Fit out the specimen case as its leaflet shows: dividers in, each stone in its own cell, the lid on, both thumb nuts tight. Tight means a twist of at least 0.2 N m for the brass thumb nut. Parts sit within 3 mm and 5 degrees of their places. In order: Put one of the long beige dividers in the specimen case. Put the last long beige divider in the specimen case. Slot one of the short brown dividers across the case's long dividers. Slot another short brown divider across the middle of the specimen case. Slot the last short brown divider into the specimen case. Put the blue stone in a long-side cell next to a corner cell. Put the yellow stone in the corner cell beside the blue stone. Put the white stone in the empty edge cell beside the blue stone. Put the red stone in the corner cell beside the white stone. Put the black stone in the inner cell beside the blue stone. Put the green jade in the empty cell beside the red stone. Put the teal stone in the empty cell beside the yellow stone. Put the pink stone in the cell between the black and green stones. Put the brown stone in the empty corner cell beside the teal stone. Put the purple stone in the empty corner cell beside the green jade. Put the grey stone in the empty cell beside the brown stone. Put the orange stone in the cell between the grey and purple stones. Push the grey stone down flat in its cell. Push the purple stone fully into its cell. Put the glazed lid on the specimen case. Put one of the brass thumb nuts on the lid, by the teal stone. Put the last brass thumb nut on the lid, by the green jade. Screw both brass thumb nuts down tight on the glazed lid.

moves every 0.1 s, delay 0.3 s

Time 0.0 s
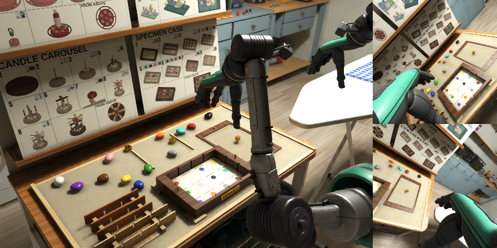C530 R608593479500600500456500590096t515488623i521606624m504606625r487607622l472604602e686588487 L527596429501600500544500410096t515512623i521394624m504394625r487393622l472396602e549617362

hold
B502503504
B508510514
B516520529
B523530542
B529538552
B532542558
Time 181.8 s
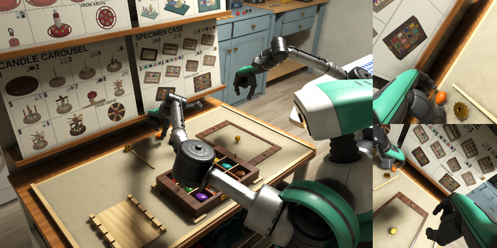C530 R560633533500600500428500570019t515523624i515571625m506543574r491540566l479539559e657617524 L480671524481598502537509407027t515482625i515424626m507457574r490460566l479461559e509626416

hold
L500500499t500493500i500506500
L500501499
Li500506500
L500500500t500495500i500506500
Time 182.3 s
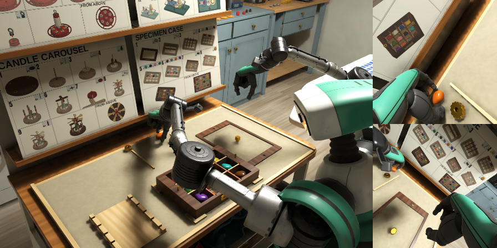C530 R560633533500600500428500570019t515523624i515571625m506543574r491540566l479539559e657617524 L480672524481598502537509407027t515482625i515424626m507457574r490460566l479461559e509627416

Lt500495500i499506500
Lt500495500i500506500
Lt500495500
Lt501496499i501505499
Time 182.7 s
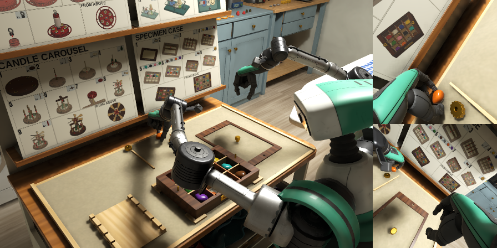C530 R560633533500600500428500570019t515523624i515571625m506543574r491540566l479539559e657617524 L480673524481598502537509407016t515475625i515432626m507457574r490460566l479461559e509627416

L500499500t501492498i501509498m500500498r500500498l500500499
L500497500t501488497i502513496m500500497r500500497l500500497
L500488500t501488497m500500497
L501476499t501486497i502514496m500500497r500500497
L504463495500502499500m500500497r500500497l501499498e502483495
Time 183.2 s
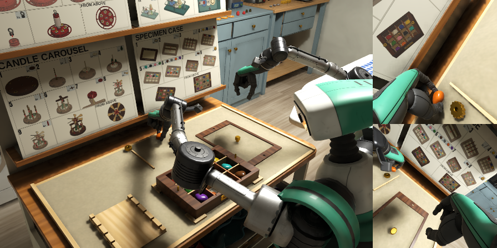C530 R560633533500600500428500570019t515523624i515571625m506543574r491540566l479539559e657617524 L480673524481598502537509407012t515473625i515435626m507457573r490460565l479461559e509627416

L507457488500505498500m500500497l501499498
L514462475499506497500m500500497r500500497l501499498
L522474463499507497500m500500497l500500498
L526487455499507497500m500500497r500499497l500500498e482492452
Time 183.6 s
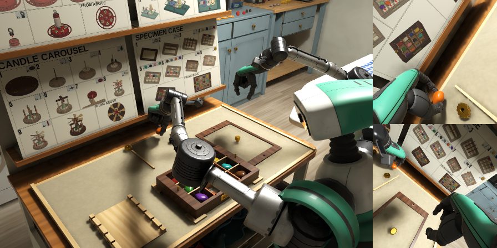C530 R560633533500600500428500570019t515523624i515571625m506543574r491540566l479539559e657617524 L480664523482598502536508407012t515473625i515436626m507456570r490460562l479460556e510623416

L528495452499507496500e484496450
L529500452498507496500m500500497r500499498l500499498e488498452
L529501452498507496500e492501454
L529499452498507496500m500499498r499499498e494504455
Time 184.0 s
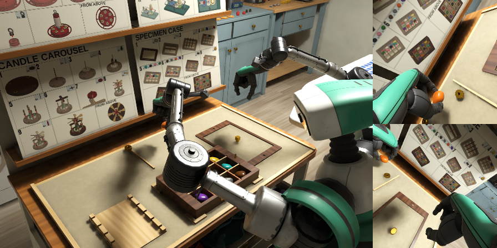C530 R560633533500600500428500570019t515523624i515571625m506543574r491540566l479539559e657617524 L489652507485599503526507404012t515473625i515436626m507456566r490459558l479460553e502617396

L529502452498506496500e496508456
L529501453499507496500e499508457
L529500452498507496500e502507457
L529500452498507495500e504509458
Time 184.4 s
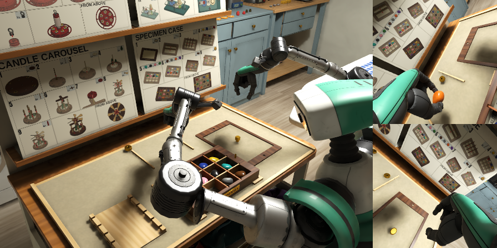C530 R560633533500600500428500570019t515523624i515571625m506543574r491540566l479539559e657617524 L501652487490599503517504402012t515473625i515436626m507456563r490458556l479459551e499619377

L529500452498507495500e507509459
L529501452498507496500
L528503453498507496500
L527506456498506496500
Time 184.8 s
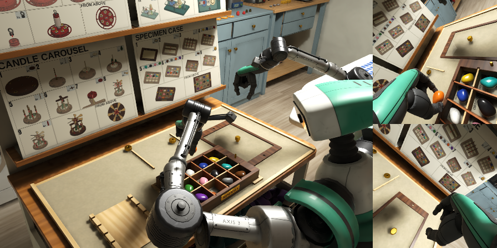C530 R560633533500600500428500570019t515523624i515571625m506543574r491540566l479539559e657617524 L512652468495600503507503400012t515473625i515436626m507455563r490458556l478459551e500622359

L524510460498506496500
L517514472498505497500
L510516484499504498500
L504511494
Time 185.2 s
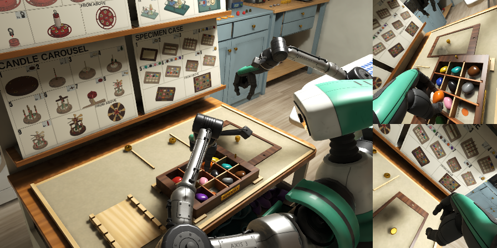C530 R560633533500600500428500570019t515523624i515571625m506543574r491540566l479539559e657617524 L523654449500600501498501400012t515473625i515436626m507455563r490458556l478459551e504629343

hold
L500500500
hold
L501501500
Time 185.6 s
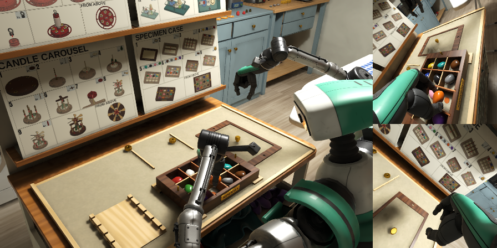C530 R560633533500600500428500570019t515523624i515571625m506543574r491540566l479539559e657617524 L527659442502600500494500400012t515473625i515436626m507455563r490458556l478459551e506632338

L501505501
L502511502499499499500
L502514501
L501515501500500500500
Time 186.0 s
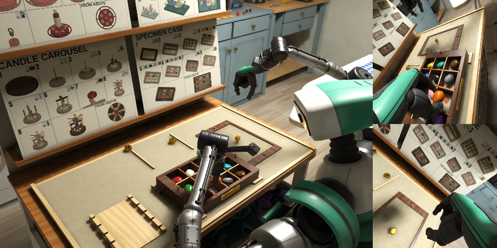C530 R560633533500600500428500570019t515523624i515571625m506543574r491540566l479539559e657617524 L527660443502600500494500400012t515473625i515436626m507455563r490458556l478459551e506632338

L501512500
L500509500
L500505499
hold
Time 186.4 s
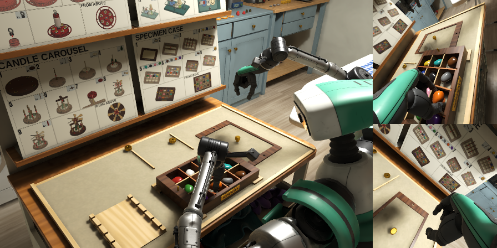C530 R560633533500600500428500570019t515523624i515571625m506543574r491540566l479539559e657617524 L527666443503600499494499400012t515473625i515436626m507455563r490458556l478459551e506633338

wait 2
Lt501493498i501507498
L500499500t499500500i500501500
L500498500t500501500i500499500
Lt500501500i500498500
L500497500t500502500i500498500
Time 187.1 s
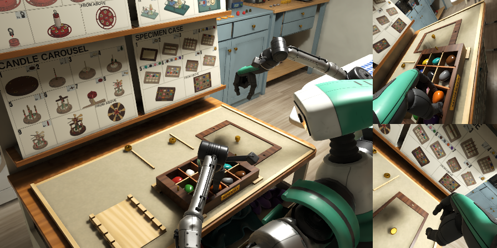C530 R560633533500600500428500570019t515523624i515571625m506543574r491540566l479539559e657617524 L527667443503600499494500400012t515473625i515435626m507455563r490458556l478459551e507634338

L500495500t500503500i500497500
L501489500t500505500i500495500m500501504r500500503l500501502
L501482500500500501500t501503500m500502507r500501504l500502505
L500474500m499501509r500502508
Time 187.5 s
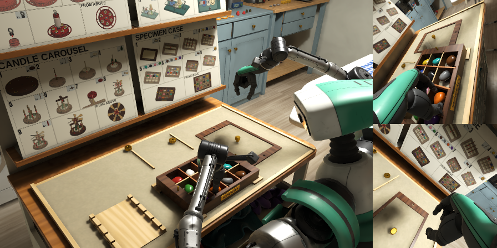C530 R560633533500600500428500570019t515523624i515571625m506543574r491540566l479539559e657617524 L527666443503600499494500400016t515475625i515433626m507455563r490458556l478459551e506633338

L500469500500500502500t500499499e499488505
L501472500m499499504l501500502
L501480500m500500502r500500502
L500490499500500500500m500500502r500500502l500500502
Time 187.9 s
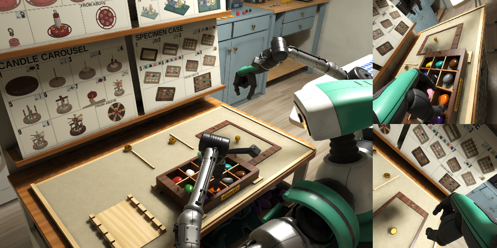C530 R560633533500600500428500570019t515523624i515571625m506543574r491540566l479539559e657617524 L527658443502600500494500400021t515479625i515428626m506457570r490460562l478461556e506630340

Ll500500502
hold
L501500500
Ll501500501
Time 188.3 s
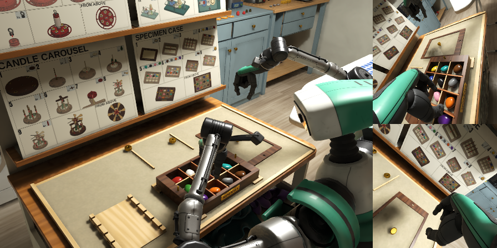C530 R560633533500600500428500570019t515523624i515571625m506543574r491540566l479539559e657617524 L527651443500600500494500400020t515478624i515428626m506457573r490460566l478461558e506628341

Lt515495501i500490500m500498504r500500501
Lt540475493i502465495m499489532r500500517l501502505
Lt551454477i507442482m497446551r497473548l497494528
Lt537439461i509446476m498402530r493421546l488460544
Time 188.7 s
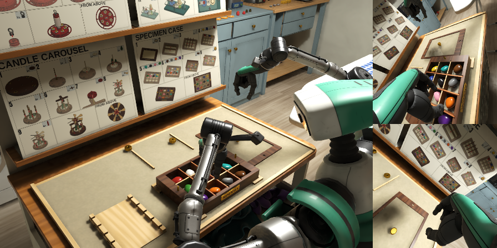C530 R560633533500600500428500570019t515523624i515571625m506543574r491540566l479539559e657617524 L527651443500600500494500400021t518477624i515426626m506457575r490460566l479461559e506628341

Lt502439455i509466479m500402495r493402516l478423524
Lt487459469i506484486r496425487l483424498
Lt489484488i502495496m501489492l494458486
Lt499502502i497509509m500507506l499490492
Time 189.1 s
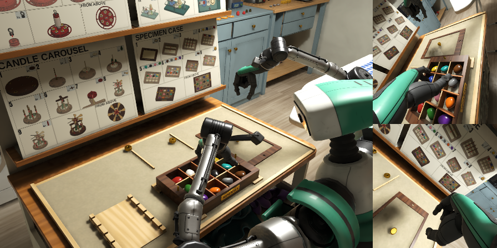C530 R560633533500600500428500570019t515523624i515571625m506543574r491540566l479539559e657617524 L527651443500600500494500400035t571416589i524364605m504367619r484392620l464426605e505628341

Lt498515511i491540526m499546521r501518512l500506504
Lt488528513i491571527m500588500r504570513l507541513
Lt476540507i495578514m502592464r507595480l516573493
Lt468543495i499552502m502557453r506575454l516567469
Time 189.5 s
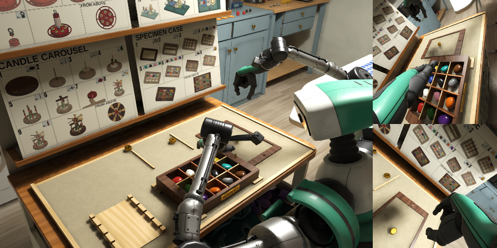C530 R560633533500600500428500570019t515523624i515571625m506543574r491540566l479539559e657617524 L527651443500600500494500400025t560400578i524364606m505357612r483361603l459383591e505628341

Li500523497r504531453l519534460
Lt486518496i500507498m500503491r501505477l508506475
Lt494503496i500504499m500501494r500500492l502501491
L501500501t497503498i501505499r500500497l501500495
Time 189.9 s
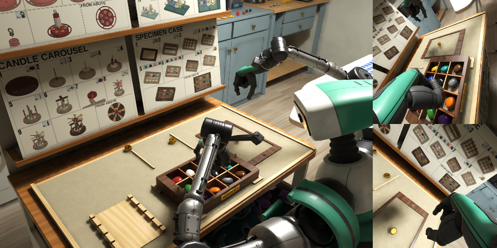C530 R560633533500600500428500570019t515523624i515571625m506543574r491540566l479539559e657617524 L527651443500600500494500400000t529449584i517446626m506456581r490460575l477460571e506628341

L505505508t498502498l500500497
L511511516
L518517524500499499500
L521521528
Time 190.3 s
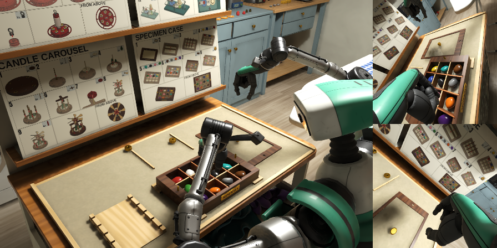C530 R560633533500600500428500570019t515523624i515571625m506543574r491540566l479539559e657617524 L528652444500600500495500400000t522455580i517451625m506457575r490460567l478461560e505628342

L517520524500499499500
L512516516e494496516
L506509507501500499500e499496506
Le500499499
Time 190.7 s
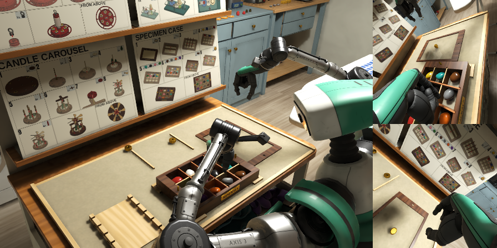C530 R560633533500600500428500570019t515523624i515571625m506543574r491540566l479539559e657617524 L536659454502600499495499400000t521456580i517452625m506457575r490460566l478461560e501625353

hold
hold
L500507502
L500513504500499500500
